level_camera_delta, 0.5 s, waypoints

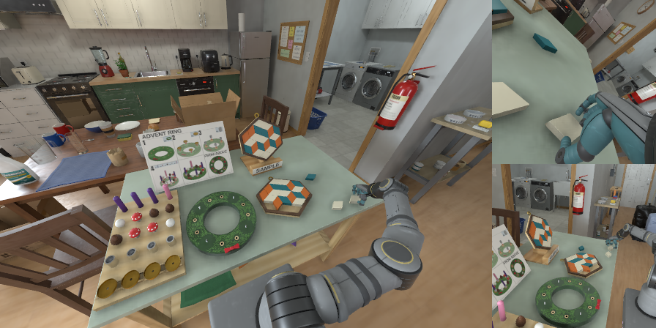R 535 634 517, 0 100 0, 10 0 100, 28, tips 13 12 91, 13 67 92, 6 37 62. Base. Camera 1450, 0 63 78, 100 0 0

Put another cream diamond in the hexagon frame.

R500504500499500501499t500502500i500499500m500500500 B500501500
